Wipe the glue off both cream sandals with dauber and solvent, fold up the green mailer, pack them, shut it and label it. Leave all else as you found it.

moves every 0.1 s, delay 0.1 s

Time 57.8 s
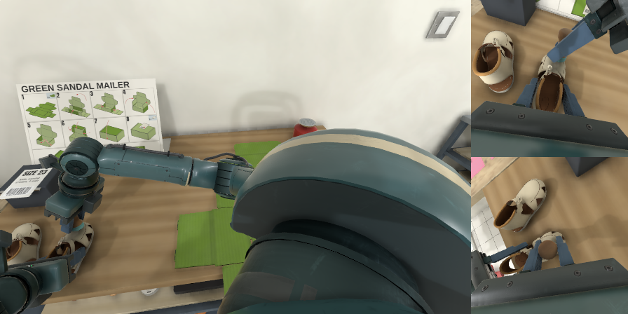C538 R403609332453588494515515598027e499584344 L408618318485564576598500520047e395554210 E440538

R502471503500507500500
R501483502
R500494501
hold
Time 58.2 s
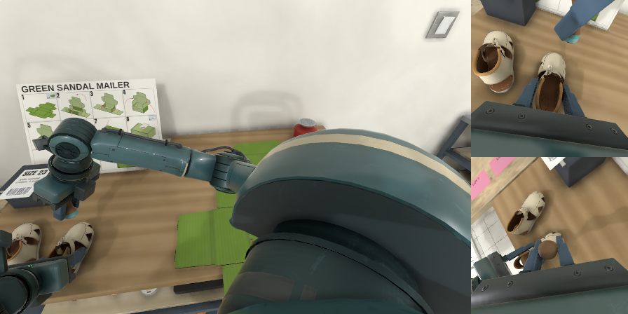C538 R404601333453588497521515597027e498581345 L408618318485564576598500520047e395554210 E440538

hold
R505495516502500500500 L500503500499500499517
R511490532503500500500 L500502500
R515496544504500501500
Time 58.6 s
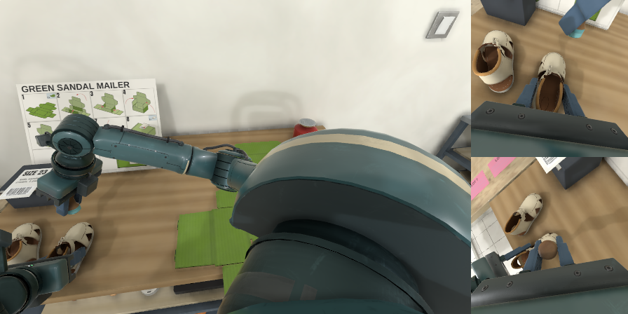C538 R406599339453588499521512597027e500579347 L408618318485564575598500520056e395554210 E440538

R516506548504499501500 L501496498
R517511551505499501500 L503482486e494484488
R517512552505500501500 L505469474
R518512552505500501500 L503466468500498498500
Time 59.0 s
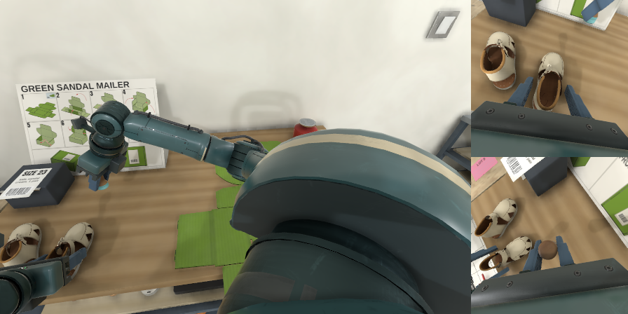C538 R413603361452587504520506598027e510577351 L409611312485564575598500520064e393548205 E440538

R516514550505499501500 L501471468499496496500
R507520541505500501500 L497479472497493492500
R498529529503500500500 L494486475496489489500
R490533517 L492490476495487487500
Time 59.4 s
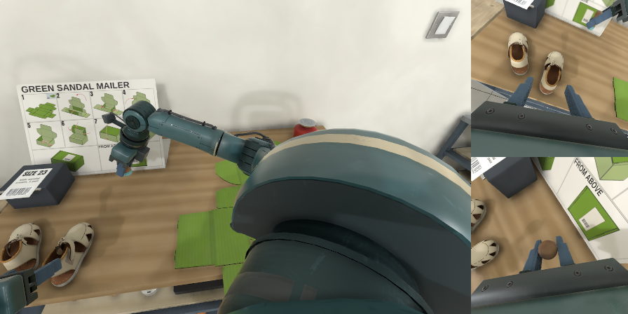C538 R416612378451587509519501598027e514577352 L408602300485569571595490530064e390540194 E440538

R488532507501500500500 L491491476495488487500
R492525501 L491490476496488487500
R497518500 L491491476496487487500
R499509500 L492491476495487487500e501486480
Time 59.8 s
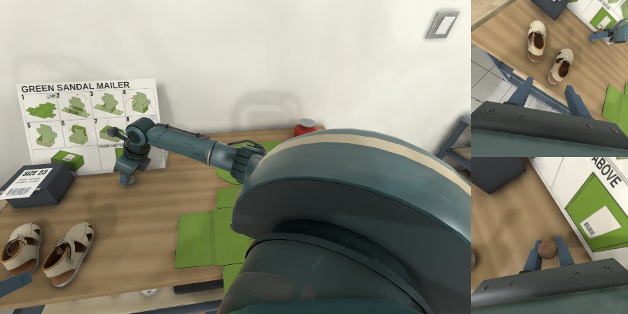C538 R413623380451587510519500598027e510581349 L404598289486576564584475548064e390535185 E440538

R500504499 L492491476495488487500e502486480
L492491476496488487500
L492491476496488487500
L492490476495488487500
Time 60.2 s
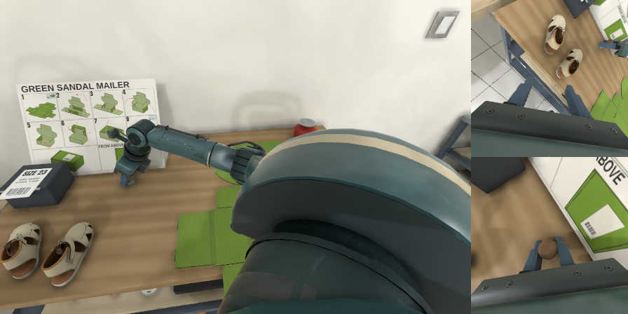C538 R413622380451586510519500598027e510581350 L401593279490582556568464564064e391531176 E440538

L492491477495488487500
L492491477495487487500
L493491478496488488500
L496494487498493493500
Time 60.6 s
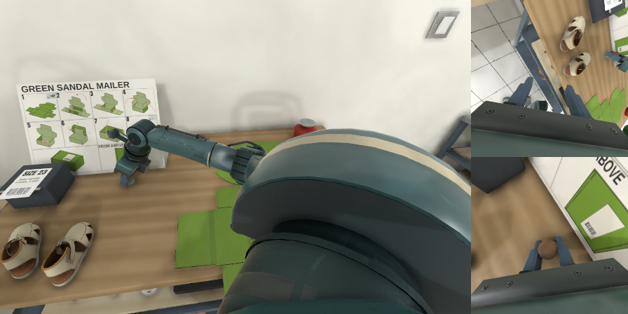C538 R413622380451586510519500598027e510581350 L398589269497587549548458577064e393529167 E440538

L498499496499498497500
hold
hold
hold
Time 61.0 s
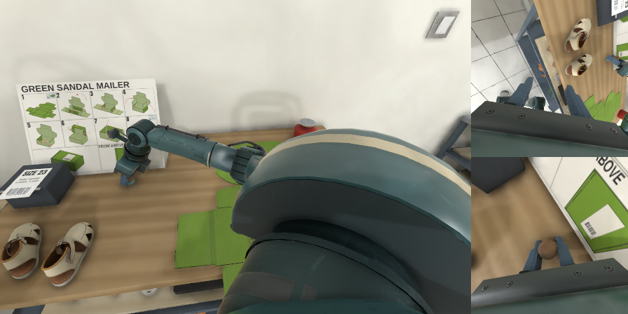C538 R413622380451586510519500598027e510581350 L397589267498587548545457578064e393529166 E440538

hold
R500504499499500500525
hold
R500502500500500500500 L500500500
R500501500
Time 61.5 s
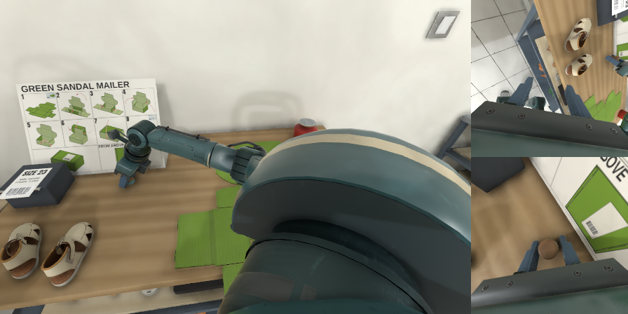C538 R413623380451586509519500598048e510581349 L397589267498588548545458578064e393529166 E440538

hold
hold
R505492500
R513477498e515490509
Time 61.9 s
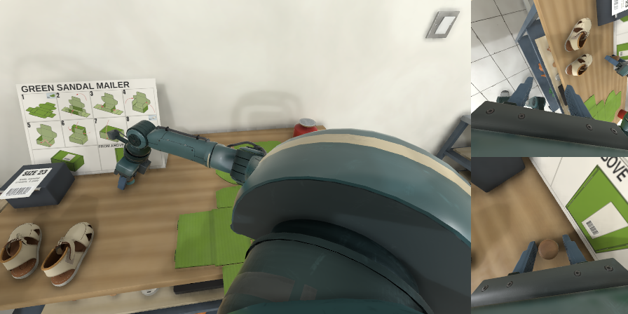C538 R414622380451587510519500598052e511581350 L397589267498588548545458578064e393529166 E440538

R519465495
R521462491
R520466482499500498500
R517471469499501495500
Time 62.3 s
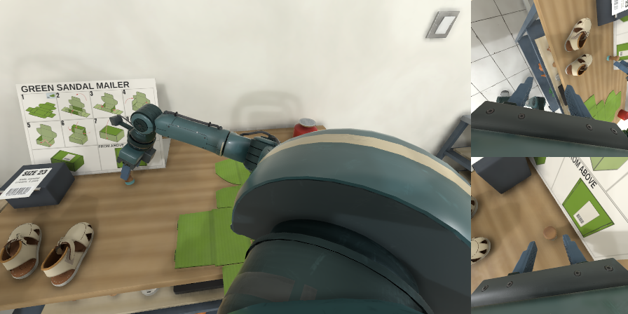C538 R422607376451587510519500598052e520575354 L397589267498588548545458578064e393529166 E440538

R515476458498502493500
R514479453498502493500
R514480452498502493500
R514481452498502493500
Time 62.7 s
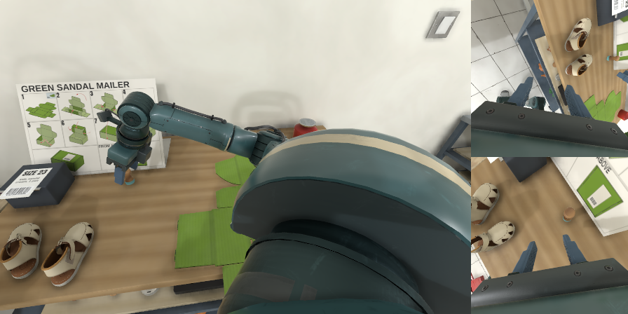C538 R429597357460591509522500597052e521573355 L397589267498588548545458578064e393529166 E440538

R513480452498502493500
R513480452498502493500e482492501
R513480451498502492500e481481505
R514480451498503492500e480473507
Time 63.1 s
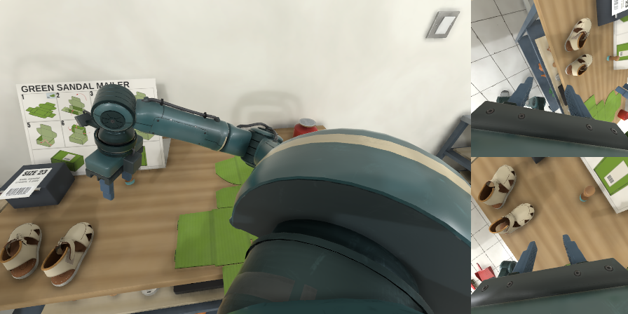C538 R435589337470595508525500597052e514569356 L397589267498588548545458578064e393529166 E440538

R511484462498502494500e483477505
R505492482
hold
hold
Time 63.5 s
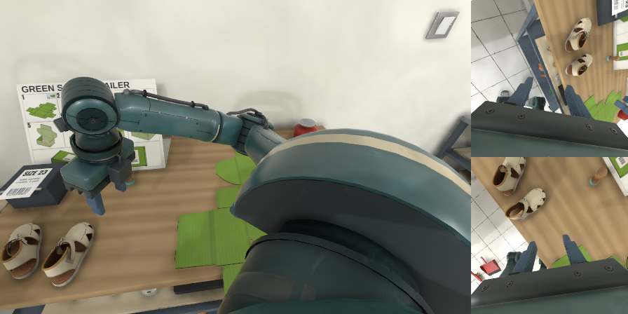C538 R438585327475597507527500596052e510564357 L397589267498588548545458578064e393529166 E440538

R499500499500500500500
hold
hold
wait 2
B498499495
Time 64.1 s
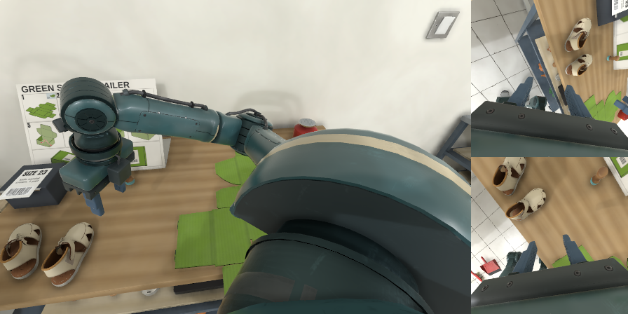C538 R437585327475597507527500596052e509564357 L397589267498588548545458578064e393529166 E440538

B495497485
B492494474
B489492464
B486490455
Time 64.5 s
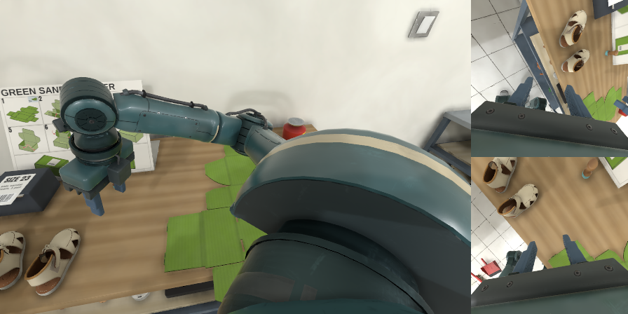C538 R437585327475597507527500596052e510564357 L397589267499588548545457578064e393529166 E440538

B482488447
B480486439
B478485432
B476485427
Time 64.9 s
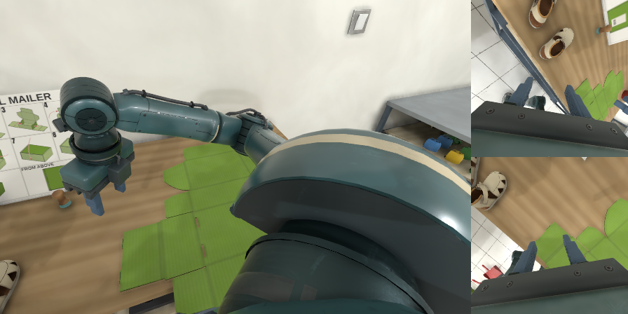C538 R437585327475597507527500596052e510564357 L397589267499588548545458578064e393529166 E440538

B475484424
B474483421
B473483419
B473483419
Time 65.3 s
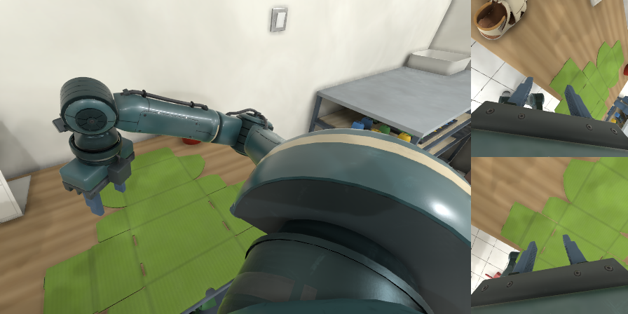C538 R437585327475597507527500596052e510564357 L397589267499588548545458578064e393529166 E440538

B474484421
B476484424
B477485428
R500500500 B479486434
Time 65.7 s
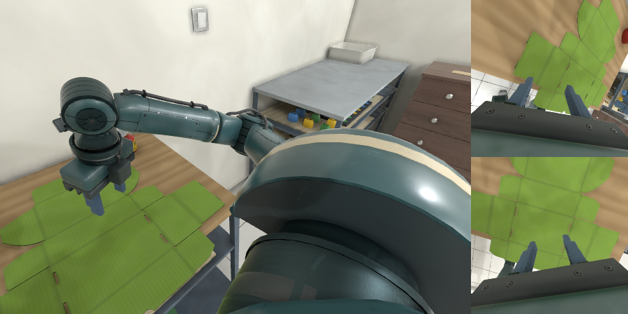C538 R437585327475597507527500596052e510564357 L397589267498588548545458578064e393529166 E440538

B481487441
B483489449
B486491458
B490493468
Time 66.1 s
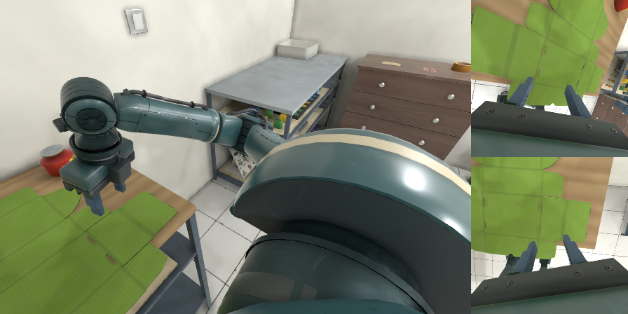C538 R437585327475597507527500596052e509564357 L397589267498588548545458578064e393529166 E440538

B493495478
B496497488
hold
hold
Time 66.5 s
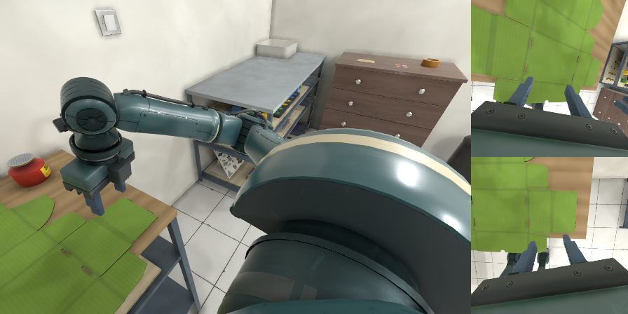C538 R437585327475597507527500596052e510564357 L397589267498588548545458578064e393529166 E440538

hold
hold
hold
E507500
E528500
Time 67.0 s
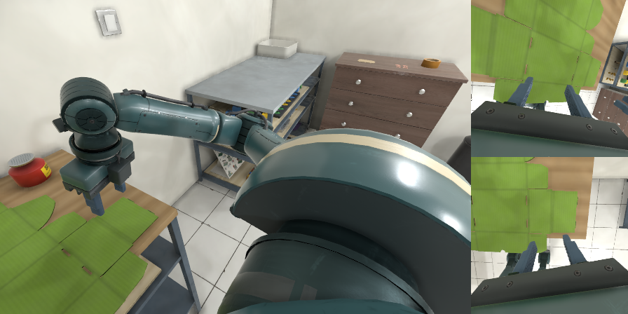C538 R438585327475597507528500596052e510564357 L397589268499588548546458578064e393529167 E440538

E560500
E594500
E622500
E640500
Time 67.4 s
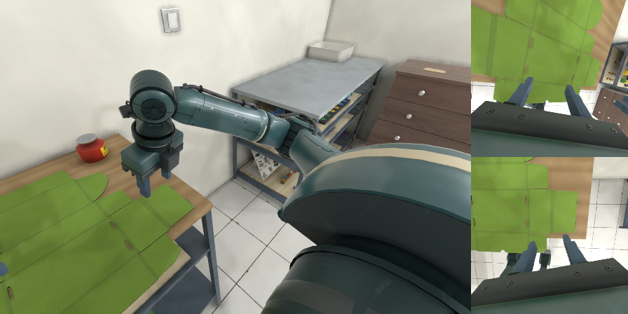C538 R481585344480597517564500577052e559564343 L420589306518588545573458554064e376529215 E464538

E646500
E638500
E618500
E588500
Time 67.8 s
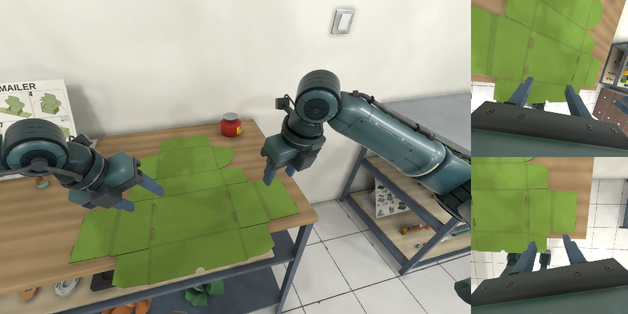C538 R539585339491597524594500535052e606564299 L468589336538588530590458510064e384529280 E494538

E552500
hold
hold
hold
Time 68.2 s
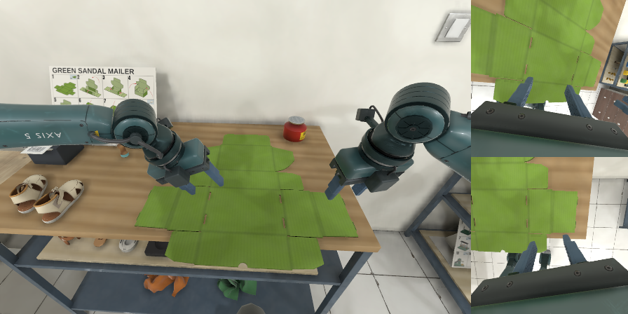C538 R558585331496597525598500518052e617564280 L487589341543588523590458494064e394529300 E504538

hold
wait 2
R494504497499493499503e501496501 L505503504499500498460
R488508494498485497500e502493502 L510506507498501496460
R486510492498482497500e499496503 L512507509498502495460
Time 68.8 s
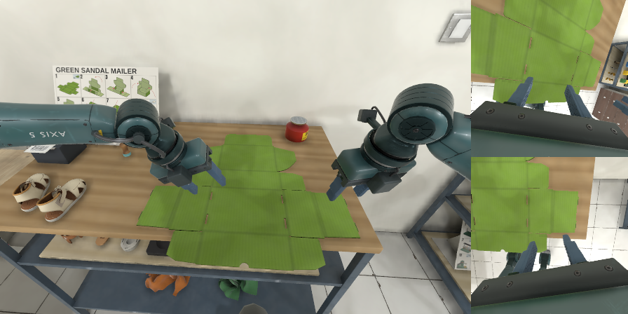C538 R556586330495597524597499525055e617562280 L488590342544587522590456494059e396531301 E504538

R486510492498483497500 L512506509499501495460
R486510492498483497500 L512507508498501495460
R487510492498482497500e496499505 L512507509498501495464
R487510492497482497500e497494506 L511507509498501495500
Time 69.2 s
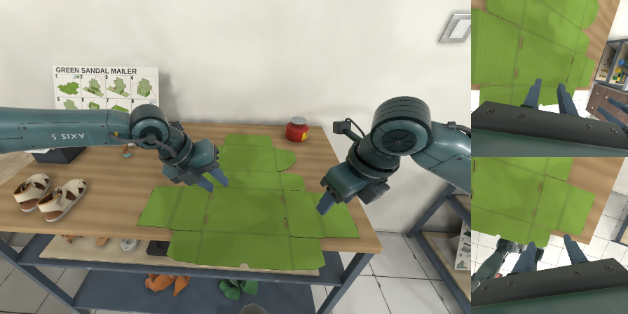C538 R550591326494598520587495549055e615562282 L494593345551584518586449494023e399534304 E504538

R487510493497483497500e496494507 L511506509498501495500
R486510493498483497500 L512506508498501495500
R486510492498483497500 L512507508499501495500
R487509492498482497500 L511507509499502495500
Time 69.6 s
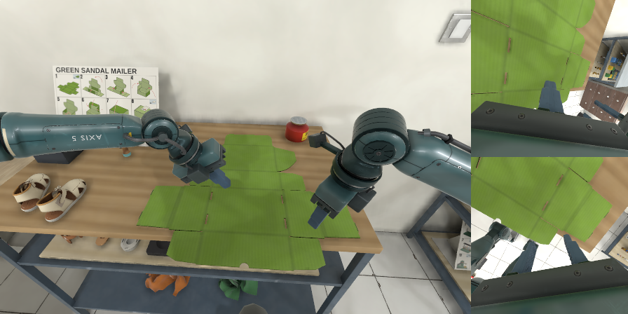C538 R544595323494599515571494570055e612562285 L499596349557581515582443494000e402539307 E504538

R487510493498483497500 L511507509498501495500
R487510493498483497500 L511506509498501495500
R487510492498483497500 L512506508498501495500
R487509492498482497500 L512507508498501495500
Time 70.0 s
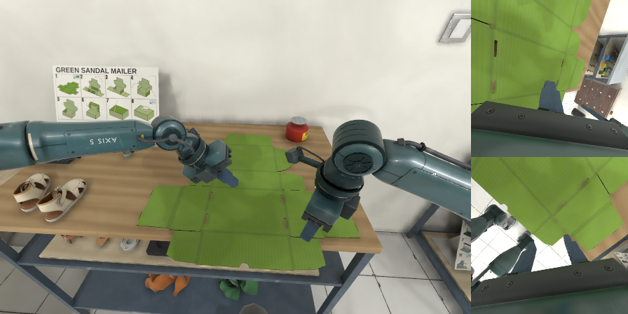C538 R539599320495599510550493586055e608563288 L503598353563576511577437494000e405544309 E504538

R487510492497483497500 L512507508498501495500
R487510493497483497500 L511506509498501495500
R487510492498483497500 L511506509498501495500
R487509492498482497500 L511507509499501495500
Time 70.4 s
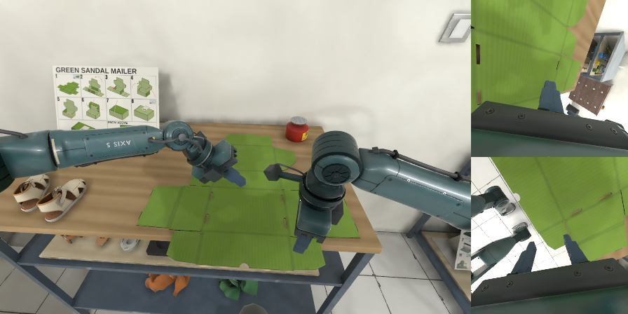C538 R533603316498600506526495596055e604565292 L509601357569572508572431495000e410550311 E504538

R488509493498484497500e490496509 L511506508499501495500
R493506496499490498500e494493507 L507503505499501497500
hold
hold
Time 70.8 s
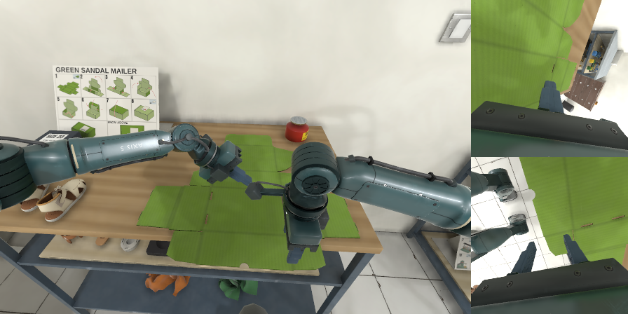C538 R529606314501600504507496600055e601563294 L512603359573568505568427495000e413553311 E504538

hold
hold
hold
R500509499506500503500 L512516501
R499518497512499505500 L523531501
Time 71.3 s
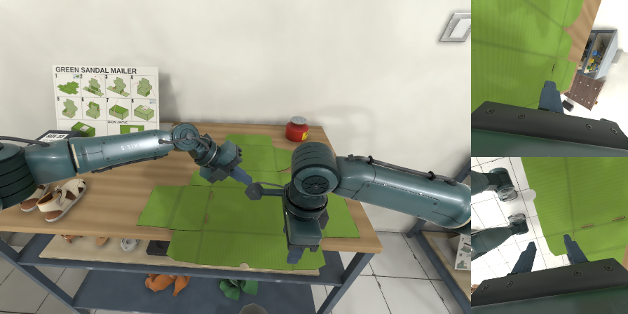C538 R529606314500600505507495600055e602564293 L513603360573568506568427495000e414554312 E504538

R500522496514498507500 L525536500
R499520497514498507500 L518531501
R499520498512499505500 L509527500e514513501
R500521499510500503500 L503522500e508510499
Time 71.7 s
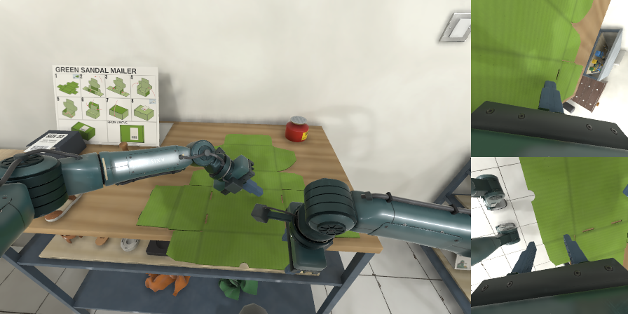C538 R529615313490596524506476597055e608570286 L522617360573568505568427495000e423562313 E504538

R500522501508500501500 L500513500e503506499
R500521502506500500500
R501514502
hold
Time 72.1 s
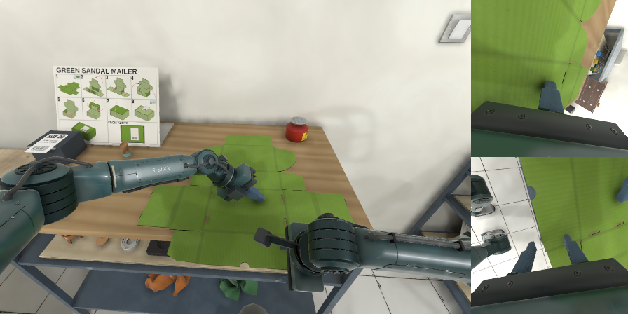C538 R529624313489593535507466594055e609574282 L522621360574567506568426495000e424563313 E504538

R500500501
hold
R500500502
R501500510 L499508500
R502499517 L500509500
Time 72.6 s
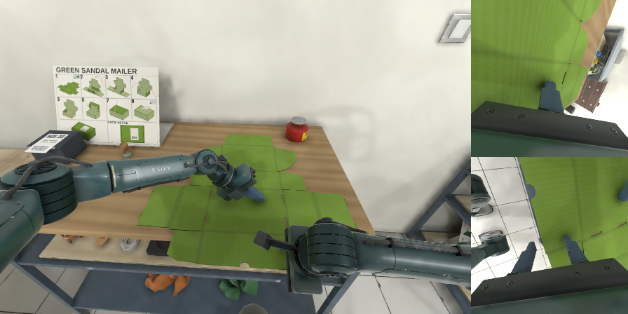C538 R529625314489593535507466594055e609574283 L522621360574567506567426495000e424564313 E504538

R501497514
R500493507
R500486504
R500481504
